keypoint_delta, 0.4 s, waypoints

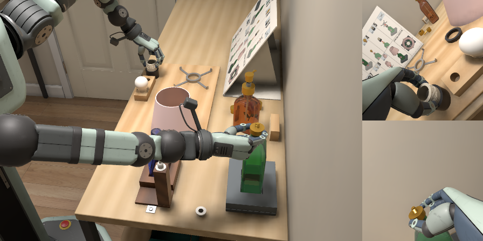R 135 557 624, 66 20 73, 74 0 -67, 14, tips 13 22 104, 13 59 105, 5 38 53, -8 36 46. L -144 702 1167, 1 100 -1, -98 1 18, 31, tips 13 -17 104, 20 -61 105, 5 -61 105, -8 -34 52. Base. Camera 1545, -3 64 77, 100 5 0

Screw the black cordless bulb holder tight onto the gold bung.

R500502500510500489490500508t505539479i508461478m500500500r500500500 L511460489517501496489500504t501487497i499506499m500508498r500500497 B500500500
